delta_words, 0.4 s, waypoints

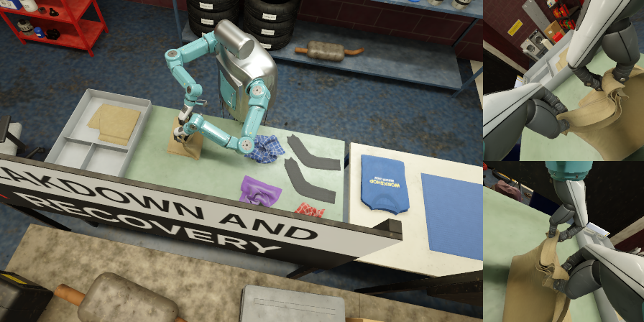R -246 1391 966, 9 100 1, -72 7 -69, 3, tips 17 39 123, 22 57 125, 3 57 125. L -260 1390 858, 7 100 0, 99 -7 -10, 0, tips 9 -42 122, 20 -54 124, 2 -58 126. Base. Camera 1585, 4 89 46, 100 -5 0

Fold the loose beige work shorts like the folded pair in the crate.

R left 37 down 26 away 4 cw 2 tipright 4 close 3t503532483i498478489m502488494 L left 37 down 25 away 3 tipnear 1 tipright 3t510471486i500520490m502515493
